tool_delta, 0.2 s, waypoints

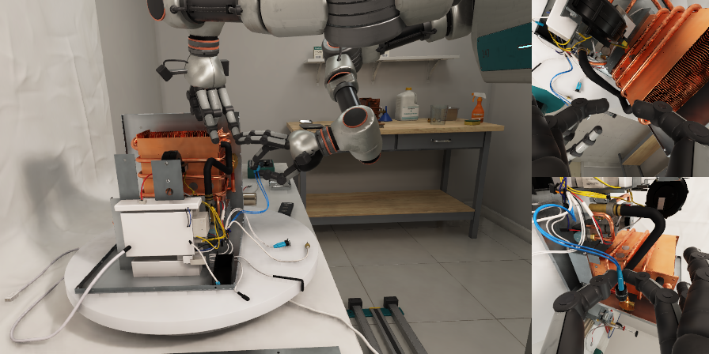R -20 185 771, -90 39 18, -40 -92 -4, 0, tips 0 -11 144, 23 79 145, 0 7 147, -23 79 145. L -136 80 765, -11 96 27, -54 -29 79, 24, tips 0 22 129, 23 -102 129, 0 -20 131, -23 -103 129. Base. Camera 475, -1 26 97, 100 3 0

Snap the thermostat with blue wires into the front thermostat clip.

R499496510483499507499t500519490i500500500m500472483r500500500 L500501501500500500501t500500500i500499500m500500500r500500500 B500500500
